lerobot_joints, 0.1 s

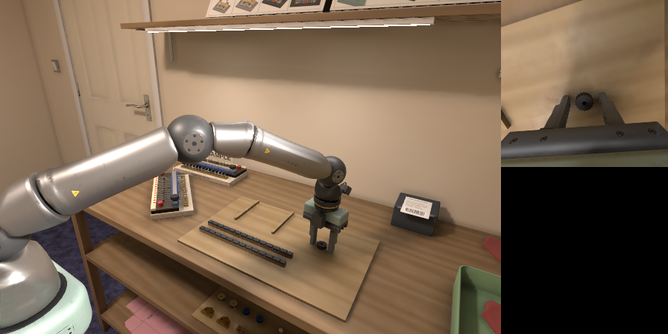R joints 32 65 -7 50 7 65 -28, 614 -406 823, 0 0 -100, -17 -98 0, 46. Torso joints 487. Base. Camera -74 -625 1343, 77 51 -38, 56 -83 0
{"j1.pos": 32.4, "j2.pos": 65.2, "j3.pos": -7.0, "j4.pos": 49.8, "j5.pos": 7.0, "j6.pos": 65.3, "j7.pos": -28.4, "grip.pos": 42, "t1.pos": 487.0, "forward.pos": 0.0, "left.pos": 0.0, "turn_left.pos": 0.0}

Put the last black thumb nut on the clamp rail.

{"j1.pos": 32.4, "j2.pos": 65.2, "j3.pos": -7.0, "j4.pos": 49.8, "j5.pos": 7.0, "j6.pos": 65.2, "j7.pos": -28.4, "grip.pos": 6, "t1.pos": 487.0, "forward.pos": 0.0, "left.pos": -0.2, "turn_left.pos": 0.0}
